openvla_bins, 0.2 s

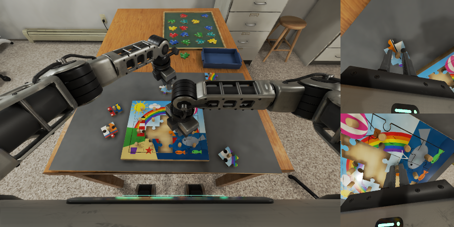R 34 66 520, 0 54 84, 58 69 -44, 10. L -15 -134 656, 13 46 88, 58 68 -44, 26. Base. Head 0 57. Camera 514, 0 -54 -84

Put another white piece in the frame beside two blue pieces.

128 128 128 128 128 128 1 128 128 128 128 128 128 61 128 128 128 128 128
